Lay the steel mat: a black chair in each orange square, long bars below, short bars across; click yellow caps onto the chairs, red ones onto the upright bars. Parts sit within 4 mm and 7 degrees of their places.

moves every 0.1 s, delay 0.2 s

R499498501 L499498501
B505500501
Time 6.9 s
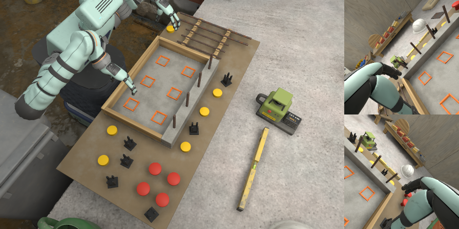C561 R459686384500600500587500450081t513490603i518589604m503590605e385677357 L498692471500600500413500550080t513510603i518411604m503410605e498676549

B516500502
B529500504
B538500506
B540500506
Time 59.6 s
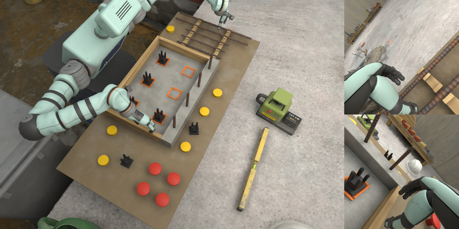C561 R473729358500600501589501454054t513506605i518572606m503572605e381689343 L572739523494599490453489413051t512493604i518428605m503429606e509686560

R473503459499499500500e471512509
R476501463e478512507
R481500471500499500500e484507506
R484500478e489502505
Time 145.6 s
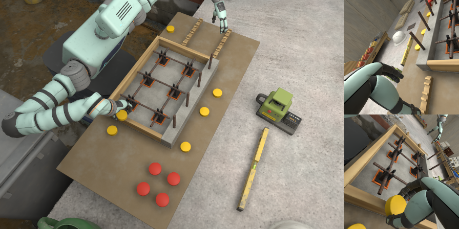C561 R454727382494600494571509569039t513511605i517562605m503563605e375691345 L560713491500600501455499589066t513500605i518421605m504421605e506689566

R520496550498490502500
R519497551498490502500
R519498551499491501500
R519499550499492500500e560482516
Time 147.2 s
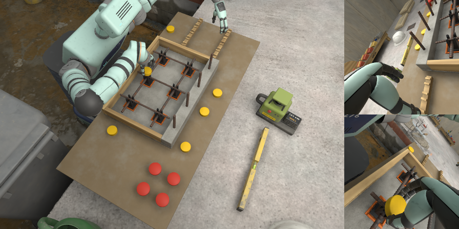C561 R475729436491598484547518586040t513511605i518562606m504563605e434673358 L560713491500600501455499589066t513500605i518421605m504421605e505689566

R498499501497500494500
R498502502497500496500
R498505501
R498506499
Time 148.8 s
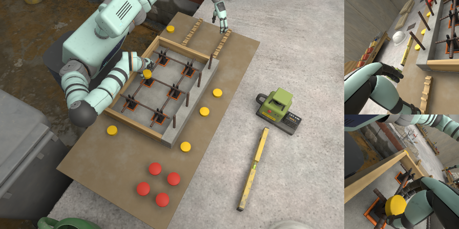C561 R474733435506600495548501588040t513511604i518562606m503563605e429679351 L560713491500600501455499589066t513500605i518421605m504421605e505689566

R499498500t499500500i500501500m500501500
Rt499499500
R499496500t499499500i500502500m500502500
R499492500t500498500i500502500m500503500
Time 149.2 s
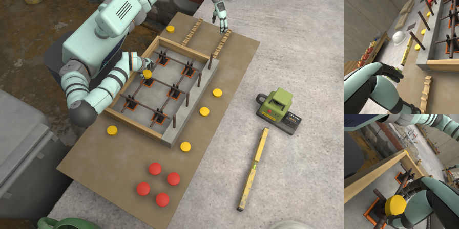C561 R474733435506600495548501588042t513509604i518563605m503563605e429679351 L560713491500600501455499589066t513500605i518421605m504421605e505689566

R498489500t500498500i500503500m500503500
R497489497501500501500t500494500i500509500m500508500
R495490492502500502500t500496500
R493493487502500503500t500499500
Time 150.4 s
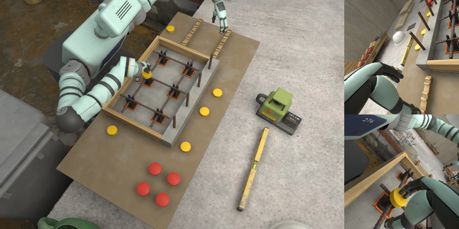C561 R470730428501600501548499588056t513505605i518573605m503573604e418682346 L559712491500600500455500589066t513500605i518421605m504421605e505689566

Ri500499500
Rm501500502
hold
R499511499t500497500i499501501m501503502
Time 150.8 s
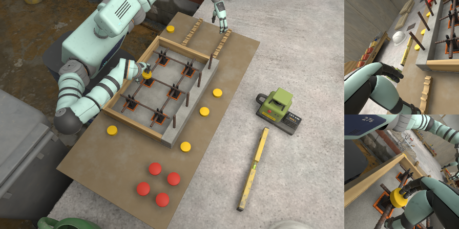C561 R470730428502600503548496588056t513505605i518574605m503573604e417683346 L559713491500600501455499589066t513500605i518421605m504421605e506689566

R499508499t500492500i499508501m501510502
R499502499t500487500i499515500m501518502
R499492500t500486499i499517498m501523501
R499482500i500513496m501524499
R499475493498501501500i500503499m500509498
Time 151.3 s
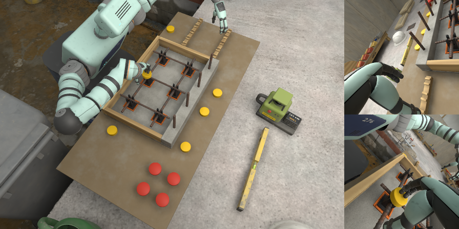C561 R469730427501600502548498588074t512496605i518584605m504580606e417682346 L560713490500600501455499589066t513500605i518421605m504421605e506689566

R499475483499502501500i501500500m499497499
R500478469499506500500m499493500
R502482457500510500500m499494501
R502486450500513500500
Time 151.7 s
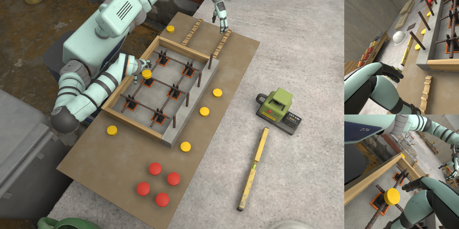C561 R470720422500600500550500586081t513489603i518590604m504594605e410681345 L560713491500600500455500589066t513500605i518421605m504421605e505689566

R502490447499515500500
R502493445499517500500
R502496444499518500500
R501499444499519500500
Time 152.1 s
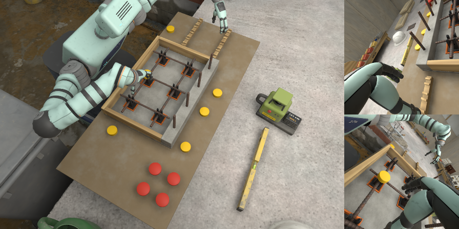C561 R471715400500600500567500574081t513489603i518590604m503590605e394685343 L560713491500600501455500589066t513500605i518421605m504421605e505689566

R501500443499519500500
R502500444500519500500
R502500444500520500500
R501498444499519501500
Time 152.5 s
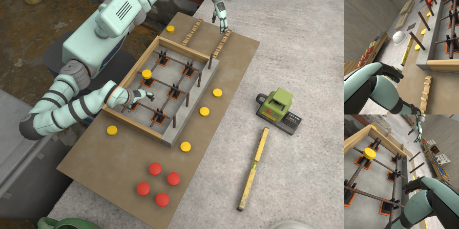C561 R472714375500600500585500553081t513489603i518590604m503589606e384688343 L560713491500600501455499589066t513500605i518421605m504421605e505689566

R501495444498518501500
R502494447499516500500
R502493452499514499500
R502495460499511500500
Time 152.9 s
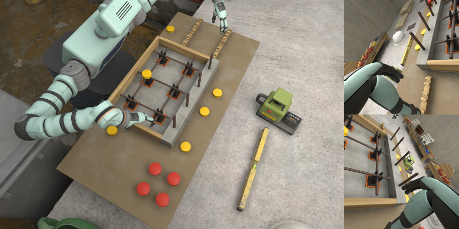C561 R473713350499600501596501528081t513489603i518590604m503589606e381690343 L560713491500600501455499589066t513500605i518421605m504421605e505689566

R501497469499508500500
R501500479499505500500
R500501489499503500500
R499501495
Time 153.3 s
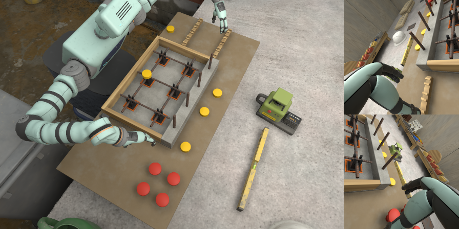C561 R474712334500600501599500514081t513489603i518590604m503589606e383690343 L560713491500600501455499589066t513500605i518421605m504421605e505689566

hold
hold
hold
R500498501
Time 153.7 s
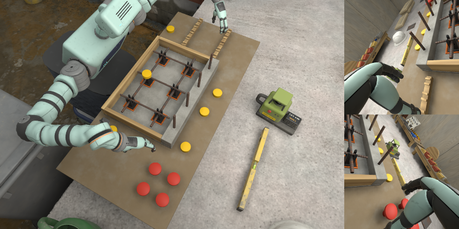C561 R474713332499600500599501512081t513489603i518590604m503589606e383690343 L560713491500600501455499589066t513500605i518421605m504421605e505689566

hold
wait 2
R500499500 L501498500 B499500500
R502499499 L502498499 B497500500
R504498498 L503499498 B495500500
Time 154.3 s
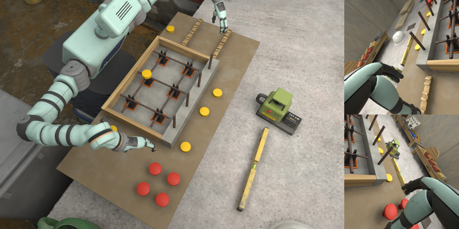C561 R474713332500600500599500512081t513489603i518590604m503589606e383690343 L560713491500600501455499589066t513500605i518421605m504421605e505689566

R505498497 L505498497 B493500500
R507498497 L507498497 B491500500
R508498496 L508499496 B489500500
R509498495 L509498495 B488500500
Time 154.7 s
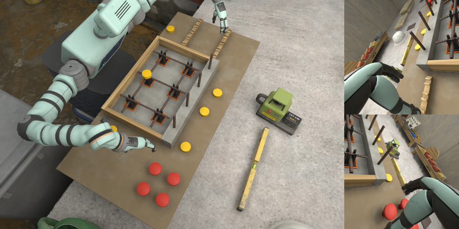C561 R475713332499600500599501512081t513489603i518590604m503589606e384690344 L560713490500600501455499589066t513500605i518421605m504421605e505689565

R511499495 L510498494 B487500500
R511499494 L512499494 B486500500
R512499493 L512499493 B485500500
R513498493 L512498493 B485500500
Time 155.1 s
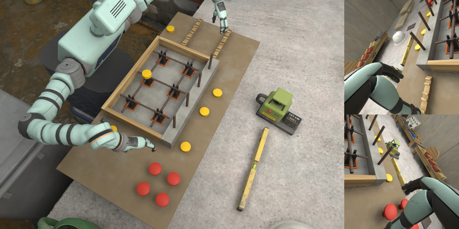C561 R475713332499600500599501512081t513489603i518590604m503589606e384690346 L560713491500600501455499590066t513500605i518421605m504421605e503689564

R513498493 L513498493 B484500500
R513499494 L513499493 B484500500
R512499494 L512498494 B485500500
R512498494 L512498494 B485500500
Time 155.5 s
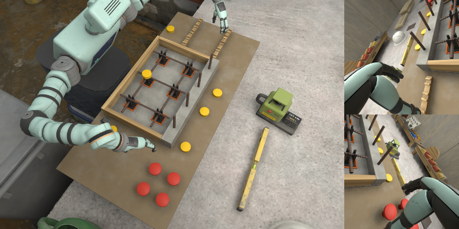C561 R475713332499600500599501512081t513489603i518590604m503589606e385690348 L560713490499600501455499589066t513500605i518421605m504421605e501688561

R512499494 L512499493 B485500500
R510498495 L510498494 B487500500
R509498495 L509498495 B488500500
R509499495 L508500495 B489500500
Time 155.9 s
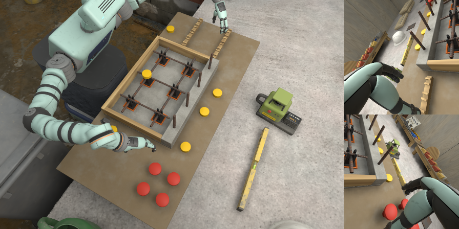C561 R475713332499600500599501512081t513489603i518590604m503589606e386690352 L560713491500600501455499590066t513500605i518421605m504421605e499689559

R507498496 L506499496 B491500500
R505498498 L505498497 B493500499
R504499498 L504499498 B494500500
R502499499 L502499499 B496500500
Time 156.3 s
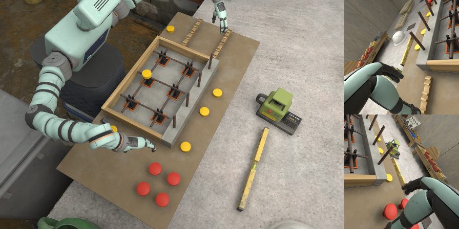C561 R475713332499600500599501512081t513489603i518590604m503589606e387690354 L560713491500600501455499590066t513500605i518421605m504421605e497689557

R500498501 L500498500
L500498500
hold
hold
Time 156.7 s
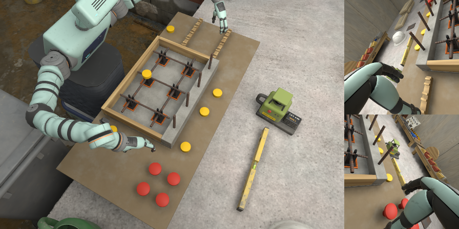C561 R474713332500600500599500512081t513489603i518590604m503589606e387690355 L560713490500600501455499590066t513500605i518421605m504421605e497689556

hold
hold
hold
hold
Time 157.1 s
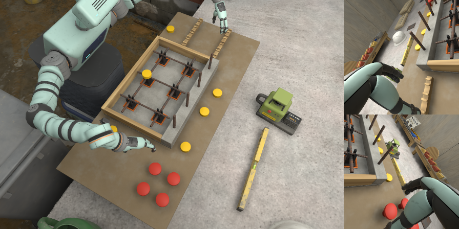C561 R474713332499600500599501512081t513489603i518590604m503589606e387690355 L560713490500600501455499590066t513500605i518421605m504421605e497689556

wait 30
L495500503
L491501506
L484503510
L477507514
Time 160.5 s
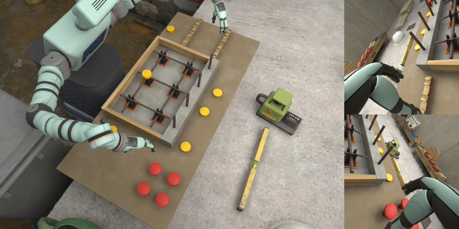C561 R474713332499600500599501512081t513489603i518590604m503589606e387690355 L559713491500600501455499589066t513500605i518421605m504421605e496689559

L469510520
L462512524
L458513527500502501500
L455515529500504501500
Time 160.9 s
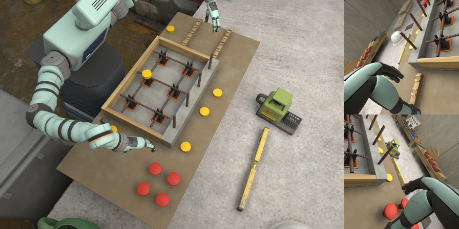C561 R474713332499600500599501512081t513489603i518590604m503589606e387690355 L548717498501600501455500589066t513500605i518421605m504421605e487690573

L454517529500508501500
L455518529500512501500
L456520528500515501500
L456523527500517501500e467506521
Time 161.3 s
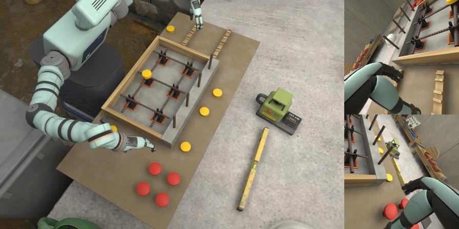C561 R474713332499600500599501512081t513489603i518590604m503589606e387690355 L528725510501600500463500593066t513500605i518421605m504421605e471691589

L459523525500516501500
L463522523500514501500
L470520519500511501500
L477516514500508501500
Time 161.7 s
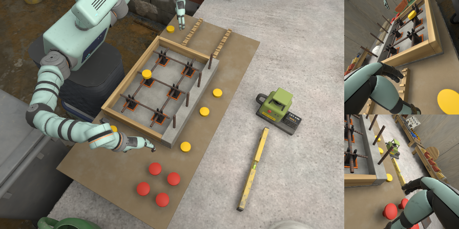C561 R474713332499600500599501512081t513489603i518590604m503589606e387690355 L510735521501600500485500599066t513500605i518421605m504421605e454694597

L485512509500506501500
L492508505
L496503503
hold
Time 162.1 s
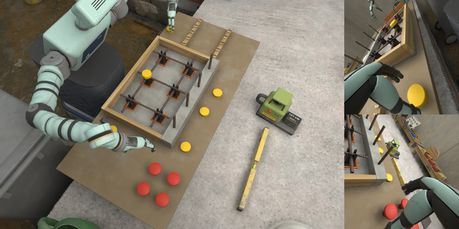C561 R474713332499600500599501512081t513489603i518590604m503589606e387690355 L501742527501600499496501600066t513500605i518421605m504421605e448695599

hold
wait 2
L499499500
hold
hold
